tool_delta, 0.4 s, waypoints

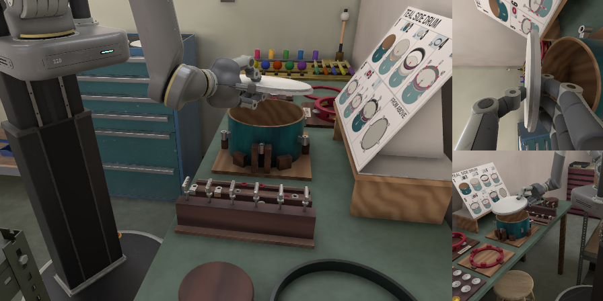R 67 249 835, 63 22 74, -14 97 -17, 0, tips 0 -12 175, 30 7 176, 0 7 176, -30 7 177. Base. Camera 468, -1 47 88, 100 2 0

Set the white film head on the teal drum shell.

R501518503495500500500t500525486i500489495m500487494r500489495 B500500500
